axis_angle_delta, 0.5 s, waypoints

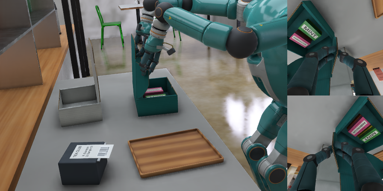R 629 -153 198, 34 18 -93, -60 80 -6, 0, tips 0 -9 144, 12 4 145, -12 8 147. L 629 143 198, 34 -17 -92, 59 80 7, 0, tips 0 9 145, 12 -5 145, -12 -9 146. Base. Camera 731 1331 550, -7 -93 -35, -99 10 -8

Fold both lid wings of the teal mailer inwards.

right position: -1.5 2.1 -0.2; rotation: 0.36 0.18 -0.92 21.1; thumb: 0.0 1.3 -0.6; index: 0.0 -0.8 -0.4; middle: 0.0 -1.2 -0.6
left position: -1.4 -2.1 -0.3; rotation: -0.35 0.18 0.92 21.0; thumb: 0.0 -1.4 -0.7; index: 0.0 0.9 -0.4; middle: 0.0 1.2 -0.6
base: 0.0 0.0 0.0
